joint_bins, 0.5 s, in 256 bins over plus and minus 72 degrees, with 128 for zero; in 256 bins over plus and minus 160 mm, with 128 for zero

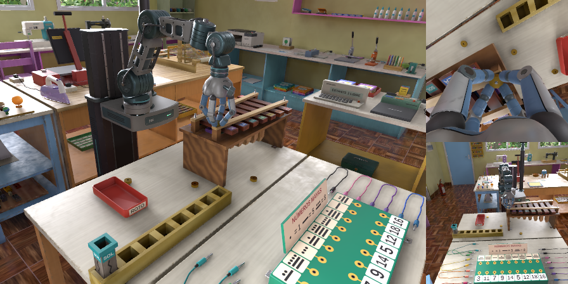R joints 38 -42 21 82 -1 76 167, 605 -73 256, 0 0 -100, -95 -30 0, 21, tips 0 -21 157, 19 0 157, 0 19 157, -22 0 158. Torso joints 567. Base. Camera 1201 -846 642, -56 71 -44, 77 64 5

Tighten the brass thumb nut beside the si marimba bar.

130 125 129 126 128 129 94 47 128 113 134 148 129 137 127 147 136 106 129 138 128 128 128 128
